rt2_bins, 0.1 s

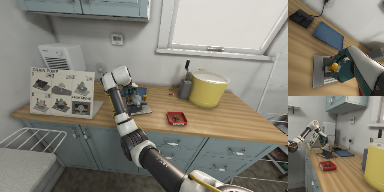R 637 -273 125, 0 0 -100, 68 -73 0, 24, tips 12 26 124, 23 65 125, 6 65 125, -10 40 61, -22 40 55. Base. Head -32 28. Camera 122 -50 504, 69 -46 -55, -53 -85 5

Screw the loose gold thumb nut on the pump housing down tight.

0 128 128 128 128 129 169 179 128 128 128 128 128 128 128 128 128 128 128 128 128 128 128 128 128 128 128 128
